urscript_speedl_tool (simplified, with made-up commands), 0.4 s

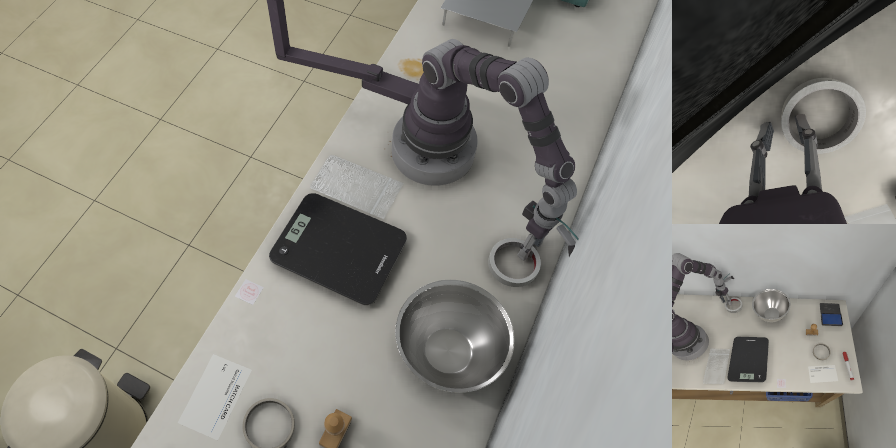R 321 1048 540, 0 100 0, -74 0 -67, 30. Camera 1066, -3 87 49, 100 4 0

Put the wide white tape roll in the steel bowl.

speedl(in_tool([0.000, 0.000, 0.000, 0.00, 0.00, 0.00]), a=5)
rq_move(254)
